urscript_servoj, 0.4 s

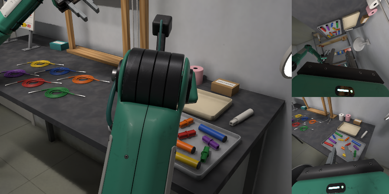R joints -4 53 44 133 -90 83 -15, 445 -414 195, 72 45 -52, 59 -79 13, 28. L joints 71 21 -38 88 -82 80 -59, 644 5 277, 4 -86 -50, 87 -22 44, 36. Torso joints 469. Camera 52 -691 435, 70 56 -45, 62 -78 -1
servoj([-0.0699, 0.9196, 0.7754, 2.3235, -1.5769, 1.4528, -0.2694]) # right
rq_move(190) # right
servoj([1.2448, 0.3737, -0.6594, 1.5362, -1.4301, 1.4010, -1.0357]) # left
rq_move(171) # left
set_torso([0.469])

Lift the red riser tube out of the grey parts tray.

servoj([0.0517, 1.0151, 0.4561, 2.2159, -1.4455, 1.3787, -0.4673]) # right
servoj([1.2213, 0.2907, -0.7702, 1.5655, -1.6598, 1.2352, -1.2131]) # left
